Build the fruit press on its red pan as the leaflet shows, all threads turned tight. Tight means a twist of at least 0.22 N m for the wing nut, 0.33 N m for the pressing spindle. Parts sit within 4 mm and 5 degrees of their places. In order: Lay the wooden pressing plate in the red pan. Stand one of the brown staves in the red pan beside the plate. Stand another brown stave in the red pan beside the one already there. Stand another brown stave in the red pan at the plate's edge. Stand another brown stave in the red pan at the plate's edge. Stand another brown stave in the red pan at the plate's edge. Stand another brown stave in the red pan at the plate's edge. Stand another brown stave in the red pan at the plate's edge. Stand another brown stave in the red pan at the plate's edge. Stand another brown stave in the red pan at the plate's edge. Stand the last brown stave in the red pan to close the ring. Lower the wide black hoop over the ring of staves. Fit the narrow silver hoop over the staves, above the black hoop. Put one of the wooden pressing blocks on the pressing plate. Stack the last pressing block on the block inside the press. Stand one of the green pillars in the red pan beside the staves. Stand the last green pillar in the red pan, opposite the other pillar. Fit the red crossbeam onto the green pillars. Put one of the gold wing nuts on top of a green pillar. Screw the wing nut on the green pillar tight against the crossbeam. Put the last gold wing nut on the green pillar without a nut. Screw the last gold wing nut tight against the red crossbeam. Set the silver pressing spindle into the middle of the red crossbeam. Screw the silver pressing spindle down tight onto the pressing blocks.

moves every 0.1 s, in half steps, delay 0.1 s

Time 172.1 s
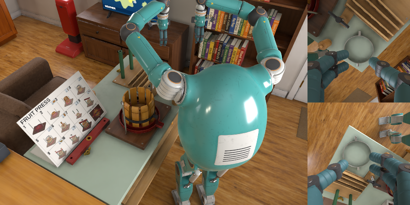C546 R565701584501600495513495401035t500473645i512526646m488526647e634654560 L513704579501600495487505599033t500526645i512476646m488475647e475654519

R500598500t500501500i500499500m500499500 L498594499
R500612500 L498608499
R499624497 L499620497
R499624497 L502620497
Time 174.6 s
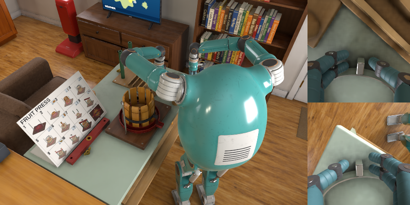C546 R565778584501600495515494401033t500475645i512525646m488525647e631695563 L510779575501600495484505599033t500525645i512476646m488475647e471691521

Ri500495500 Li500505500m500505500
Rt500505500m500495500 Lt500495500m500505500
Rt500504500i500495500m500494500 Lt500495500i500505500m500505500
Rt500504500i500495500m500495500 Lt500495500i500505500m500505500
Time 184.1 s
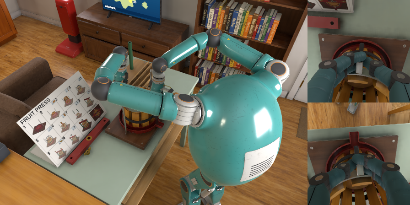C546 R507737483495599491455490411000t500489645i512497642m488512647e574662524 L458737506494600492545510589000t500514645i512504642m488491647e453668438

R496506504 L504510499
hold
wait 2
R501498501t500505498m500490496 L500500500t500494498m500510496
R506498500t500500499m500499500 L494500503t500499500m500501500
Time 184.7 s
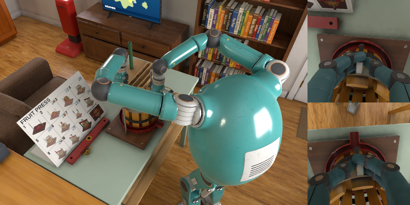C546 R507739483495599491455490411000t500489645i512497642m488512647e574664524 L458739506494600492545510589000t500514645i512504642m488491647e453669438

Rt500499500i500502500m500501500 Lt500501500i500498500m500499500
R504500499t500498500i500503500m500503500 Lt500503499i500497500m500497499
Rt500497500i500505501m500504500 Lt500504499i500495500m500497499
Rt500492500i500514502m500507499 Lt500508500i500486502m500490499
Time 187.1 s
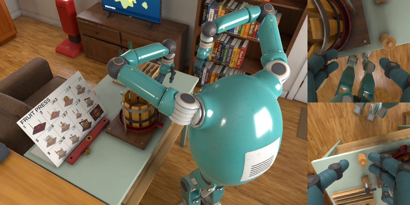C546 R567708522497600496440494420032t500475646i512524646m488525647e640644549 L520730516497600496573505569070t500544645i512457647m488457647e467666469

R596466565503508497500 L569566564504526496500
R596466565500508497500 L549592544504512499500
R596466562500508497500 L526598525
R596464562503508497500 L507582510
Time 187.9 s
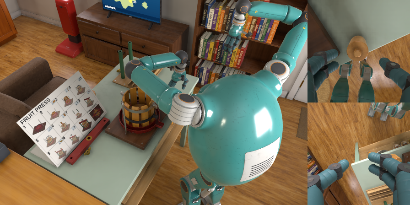C546 R610693550498600498431497428032t500475646i512524646m488525647e683648536 L537756531498600499584502554070t500544645i512457647m488457647e481683486

R582480554503506497500
R562496540503504497500
R536504523501504499500
R513502510
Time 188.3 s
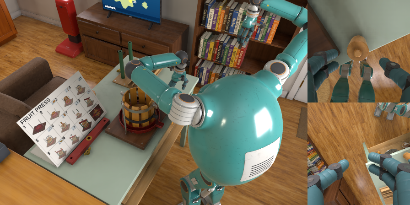C546 R626689561499600499428499431032t500475646i512524646m488525647e692651529 L537756531498600499585502553070t500544645i512457647m488457647e481683486

hold
hold
hold
hold
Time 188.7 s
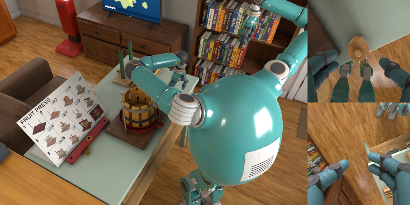C546 R629689563500600499427500432032t500475646i512524646m488525647e693651528 L536756531498600499584502553070t500544645i512457647m488457647e481683486

L497514503t500495500i500505500m500505500
L496528504
L497536503t500495500m500505500
L499538501t500495500i500505500m500505500
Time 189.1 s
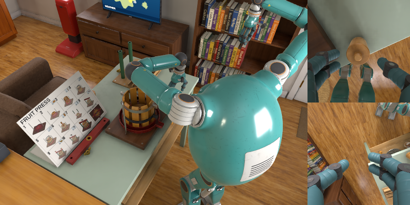C546 R629689563500600500427500432032t500475646i512524646m488525647e693651528 L536760531498600499584502554062t500540645i512461647m488461647e481685486

L500536500t500495500i500505500m500505500
L500532500t500495500i500505500m500505500
L500518500t500495500i500506500m500505500
L500508500t500495500i500506500m500505500
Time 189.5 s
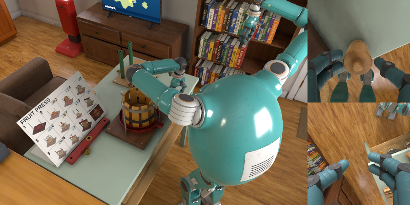C546 R629689563500600500427500432032t500475646i512524646m488525647e693651528 L536768531498600499585502553051t500534645i512466647m488466647e482689486

Lt500495500i500506500m500505500
Lt500495500i500506500m500506500
Lt500498500i500501500m500506500
Lt500494499i500505499m500504499
Lt500483495i500514496m500512496
Lt500473490i500522493m500520494
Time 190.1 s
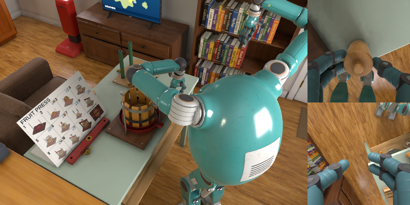C546 R629689563500600500427500432032t500475646i512524646m488525647e693651528 L536768532498600499585502553041t500530646i512472647m488472647e482690486

L500494500t500471488i500523492m500522493
L500470500500496500500t500470488i500524492m500523493
L500440500500494500500e494458500
L499410499500492500500t500471489
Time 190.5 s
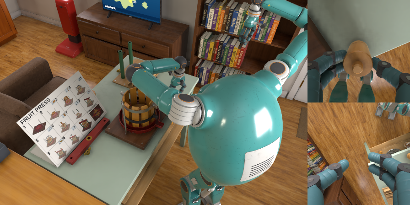C546 R629689563500600500427500432032t500475646i512524646m488525647e693651528 L536763532498600499583502555038t500528645i512473647m488472646e481688486

L500390497500488500500
L497380497500486500500
L493380493499486499500
L476390482497486500500
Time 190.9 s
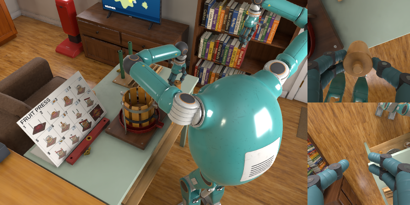C546 R629689563500600500427500432032t500475646i512524646m488525647e693651528 L535739531498600500578502562038t500528645i512473647m488472646e480675485

L454400470499486501500
L431424453500486500500
L415444441500486500500
L407460435500486500500e440474406
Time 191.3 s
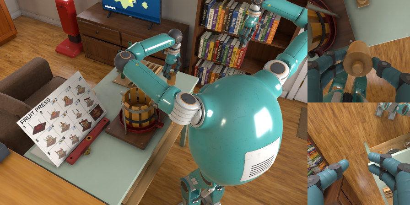C546 R629689563500600499427499432032t500475646i512524646m488525647e693651528 L524720523498600499571502570038t500528645i512473647m488472646e472663475

R500500500e501494496 L405468434500486500500e447478399
L405470434497486500500e453486396
L404468435499486501500e463486395
L403478434499486501500e470492393
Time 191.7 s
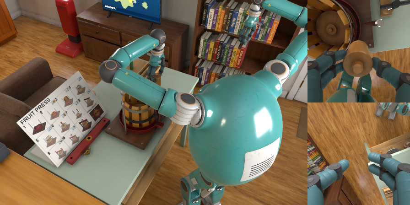C546 R629689563500600500427500432032t500475646i512524646m488525647e693650528 L503712508499600499563502578038t500528645i512473647m488472646e460659453

L407490435500486500500e478496393
L423532448499486499500e484510413
L443576461499486501500e489520439
L470602482499486501500
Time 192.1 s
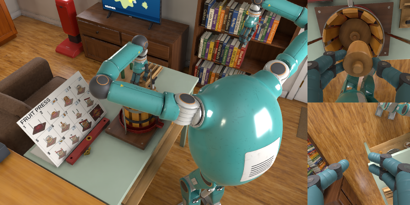C546 R629689563500600500427500432032t500475646i512524646m488525647e693651528 L485715496499600499554501584038t500528645i512473647m488472646e455659430

L490610496500488500500
L499590501500490500500
L501564501500494500500
L501532501
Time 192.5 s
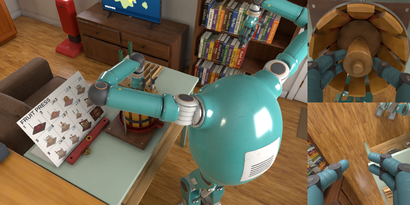C546 R629689563500600500427500432032t500475646i512524646m488525647e693650528 L482737494499600498547502588038t500528645i512473647m488472646e453666428

L501510499
hold
L500498500500498500500
hold
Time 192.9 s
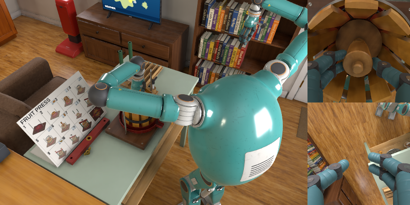C546 R629689563500600500427500432032t500475646i512524646m488525647e693650528 L482739494499600498547502588038t500528645i512473647m488472646e453667428

hold
L499504501
L497510503499500501500
L499516501
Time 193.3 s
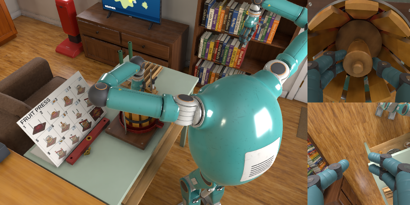C546 R629689563500600500427500432032t500475646i512524646m488525647e693650528 L482740494499600498546502589038t500528645i512473647m488472646e453668428

L500520500
L500522500
L500520500
L500512500
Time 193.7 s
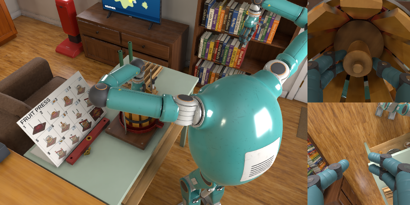C546 R629689563500600500427500432032t500475646i512524646m488525647e693650528 L482744494499600497546503589038t500528645i512473647m488472646e452669430

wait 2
L500500500t500478493i500518495m500518495
L500502500t500492498i500506499m500506499
Lt500501500i500499500m500499500
Lt500502500i500498500m500498500
Lt500503500i500497500m500497500
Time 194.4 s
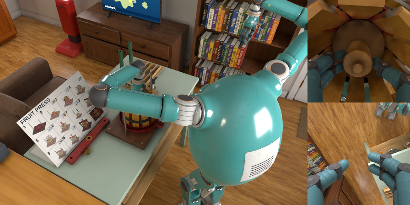C546 R629689563500600500427500432032t500475646i512524646m488525647e693650528 L482745494498600498546503589041t500529645i512471647m488471647e452670430

Lt500504500i500496500m500496500
Lt500509500i500491500m500492500
Lt500507500i500493500
hold
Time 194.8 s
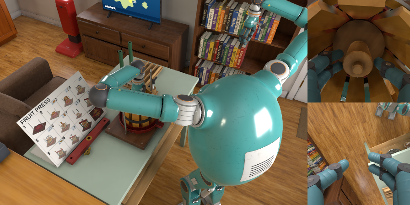C546 R629689563500600500427500432032t500475646i512524646m488525647e693650528 L482746494498600497546503589055t500536645i512465647m488465647e452670430

L500490500t500504501i500496500m500496500
L500468500
L497442500500496500500t500502500
L490422502500486500500
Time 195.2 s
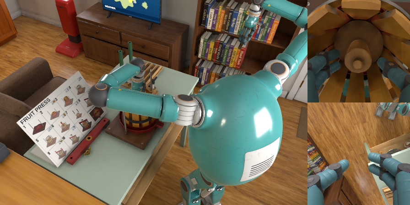C546 R629689563500600500427500432032t500475646i512524646m488525647e693650528 L482741494499600497546503589064t500541646i512460647m488461647e452669430

L470414505500474500500
L432424510500464500500e505470480
L398438516501456499500e504480482
L384450519501454499500e503488494
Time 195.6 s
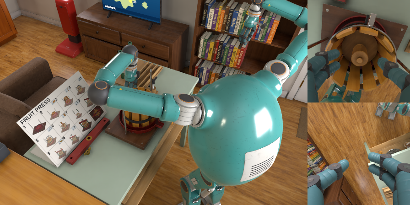C546 R629689563500600499427500432032t500475646i512524646m488525647e693650528 L471724496499600498525502597064t500541645i512460647m488460647e453663426

L383456518500456500500
L383456518500456500500
L383456520500454500500
L383458520499454501500
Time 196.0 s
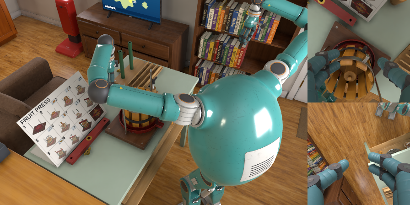C546 R629689563500600500427500432032t500475646i512524646m488525647e693651528 L446714500501600498491502600064t500541645i512460647m488460647e454661426

L387460519500456503500
L400464517500462503500
L410470516500466503500
L420482514499470501500
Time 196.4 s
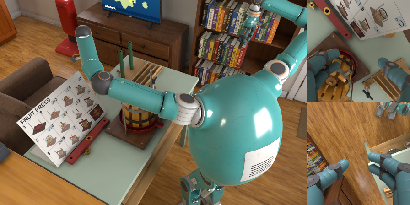C546 R629689563500600500427500432032t500475646i512524646m488525647e693651528 L422705504502600498460502592064t500541645i512460647m488460647e455661438

L432494513499474501500
L456502508500484503500
L482502505500494503500
hold
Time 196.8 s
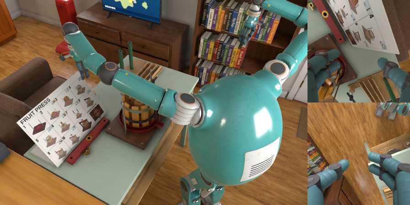C546 R629689563500600500427500432032t500475646i512524646m488525647e693651528 L410704505502600498446502584064t500541645i512460647m488460647e459661453

hold
hold
hold
hold
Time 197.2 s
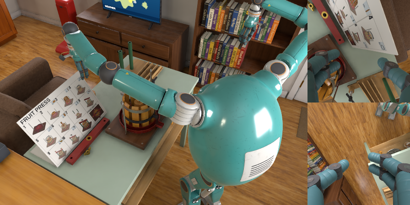C546 R629689563500600500427500432032t500475646i512524646m488525647e693651528 L410704506501600498446502584064t500541645i512460647m488460647e460661454

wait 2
B502500500
L499502501 B510497500
B524493500
B538488499
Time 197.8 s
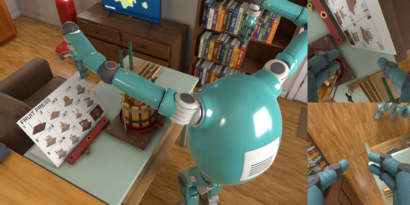C546 R629688565500600500427500432032t500475646i512524646m488525647e692651530 L409703507501600499446502584064t500541645i512460647m488460647e459661455

B548486499
L500502508 B551485499
B546486499
B535490499
